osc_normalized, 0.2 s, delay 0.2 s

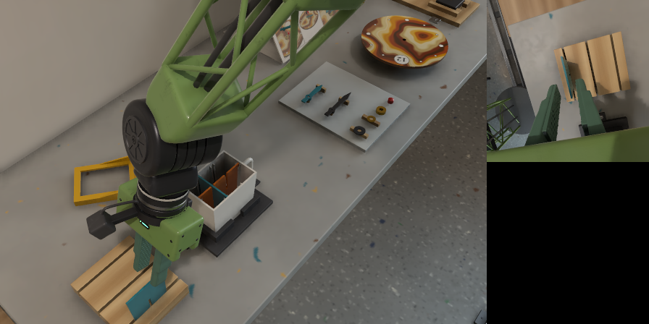R 619 260 103, 0 32 -95, 100 0 0, 24. Camera 299 427 743, 42 -49 -76, -75 -66 0

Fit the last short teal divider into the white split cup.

[0.002, -0.004, -0.079, 0.000, 0.000, 0.000, 0.53]
